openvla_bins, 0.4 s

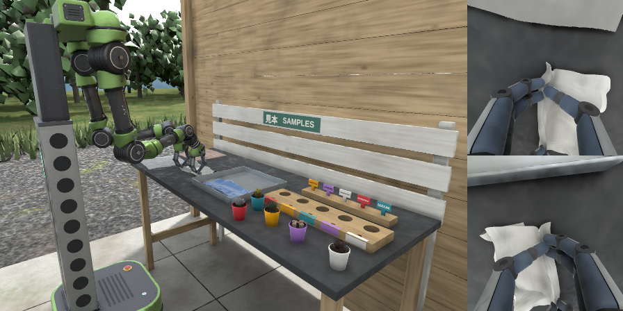R -193 86 1646, 1 97 25, -81 16 -57, 0, tips 0 -3 140, 12 5 144, -12 5 144. L -301 57 1772, 1 97 25, 81 -15 57, 0, tips 0 7 142, 12 -9 144, -12 -8 144. Base. Camera 1320, -1 -97 -25

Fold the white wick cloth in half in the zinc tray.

129 113 125 128 128 128 0 128 128 128 128 128 128 128 128 128 130 112 125 128 128 128 0 128 128 128 128 128 128 128 128 128 128 128 128
